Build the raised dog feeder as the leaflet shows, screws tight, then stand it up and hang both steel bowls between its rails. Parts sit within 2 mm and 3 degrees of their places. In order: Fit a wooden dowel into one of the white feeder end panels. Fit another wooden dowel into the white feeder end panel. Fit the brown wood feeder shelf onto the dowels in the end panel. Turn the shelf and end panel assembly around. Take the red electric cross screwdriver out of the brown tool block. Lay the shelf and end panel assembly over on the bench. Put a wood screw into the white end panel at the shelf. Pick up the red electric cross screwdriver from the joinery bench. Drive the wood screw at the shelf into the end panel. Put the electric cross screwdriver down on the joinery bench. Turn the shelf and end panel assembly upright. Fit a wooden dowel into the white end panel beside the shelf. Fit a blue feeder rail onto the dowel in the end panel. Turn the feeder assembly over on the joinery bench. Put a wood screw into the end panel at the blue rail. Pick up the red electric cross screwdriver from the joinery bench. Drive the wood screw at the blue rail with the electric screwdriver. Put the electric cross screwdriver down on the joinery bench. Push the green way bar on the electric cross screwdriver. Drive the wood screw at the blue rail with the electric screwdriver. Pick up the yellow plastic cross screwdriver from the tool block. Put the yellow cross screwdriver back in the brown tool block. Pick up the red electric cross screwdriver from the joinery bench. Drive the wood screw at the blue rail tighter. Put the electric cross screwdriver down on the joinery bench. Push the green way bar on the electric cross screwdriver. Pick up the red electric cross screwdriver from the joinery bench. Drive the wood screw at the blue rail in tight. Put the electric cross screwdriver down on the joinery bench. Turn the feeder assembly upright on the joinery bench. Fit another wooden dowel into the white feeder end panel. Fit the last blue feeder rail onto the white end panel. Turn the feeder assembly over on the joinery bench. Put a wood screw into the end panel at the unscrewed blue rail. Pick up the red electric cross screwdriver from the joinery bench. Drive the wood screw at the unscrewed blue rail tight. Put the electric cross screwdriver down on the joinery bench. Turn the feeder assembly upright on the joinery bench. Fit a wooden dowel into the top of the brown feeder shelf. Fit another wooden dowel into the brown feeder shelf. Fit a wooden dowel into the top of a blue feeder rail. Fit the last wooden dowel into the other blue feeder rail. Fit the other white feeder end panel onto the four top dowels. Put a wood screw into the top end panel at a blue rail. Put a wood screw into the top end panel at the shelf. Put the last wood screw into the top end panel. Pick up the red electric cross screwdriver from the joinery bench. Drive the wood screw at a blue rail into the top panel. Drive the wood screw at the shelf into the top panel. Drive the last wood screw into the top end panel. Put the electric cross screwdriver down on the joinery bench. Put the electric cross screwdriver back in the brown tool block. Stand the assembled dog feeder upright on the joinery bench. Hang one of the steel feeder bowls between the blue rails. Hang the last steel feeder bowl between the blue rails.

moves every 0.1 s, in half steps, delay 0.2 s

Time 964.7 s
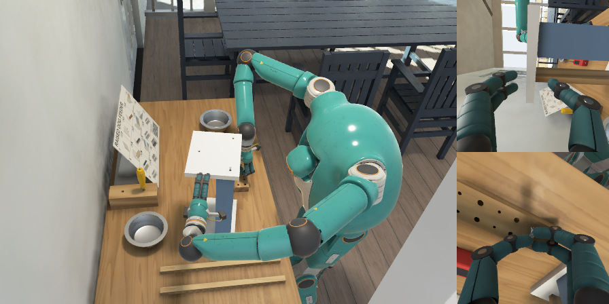C543 R524808551499600500559500419000t500491629i512508631m488505630e526704611 L487729460510501600500600499049t500533645i512467647m488468647e550701393

hold
hold
hold
hold
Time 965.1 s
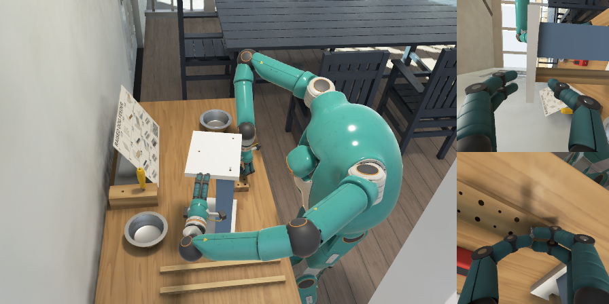C543 R524807551499600500559500419000t500491629i512508631m488505630e526704611 L487729460510501600500600499049t500533645i512467647m488468647e550701393

hold
hold
hold
R500496500
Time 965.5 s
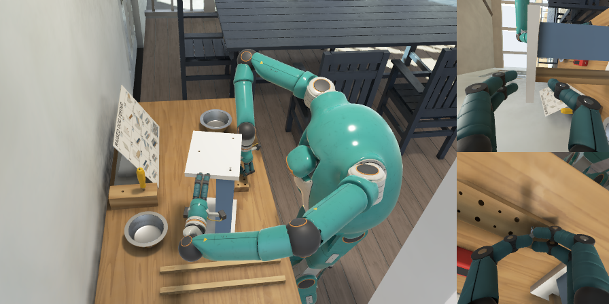C543 R524807551500600500559500419000t500491629i512508631m488505630e526704611 L487729460510501600500600499049t500533645i512467647m488468647e550701393

R500492500
R500484500
R500478500
R500472500e506476505
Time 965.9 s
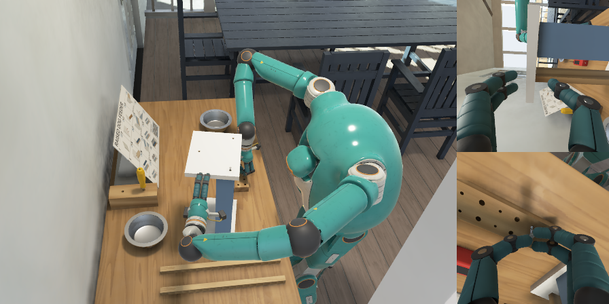C543 R524806551500600500559500419000t500491629i512508631m488505630e526703611 L487729460510501600500600499049t500533645i512467647m488468647e550701393

R499468498e508472504
R496456498500502500500e512468506
R492444496500504500500e514462509
R482432493499506498500e516458508
